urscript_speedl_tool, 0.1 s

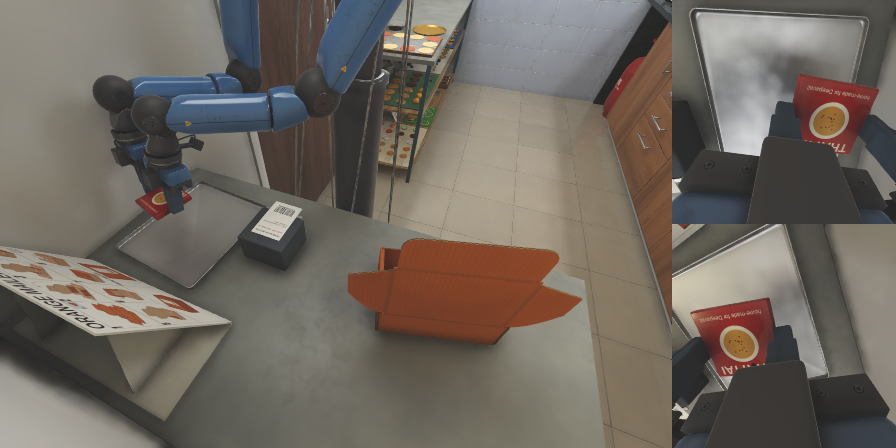R -478 495 599, -3 98 -19, -79 9 61, 0. L -389 497 530, -18 98 -8, -79 -9 61, 0. Base. Camera 610, -1 73 68, 100 2 0

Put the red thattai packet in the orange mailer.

speedl(in_tool([0.000, 0.000, 0.000, 0.00, 0.00, 0.00]), a=5) # right
rq_move(255) # right
speedl(in_tool([0.000, 0.000, 0.000, 0.00, 0.00, 0.00]), a=5) # left
rq_move(255) # left
set_base([0.000, 0.014, 0.07])
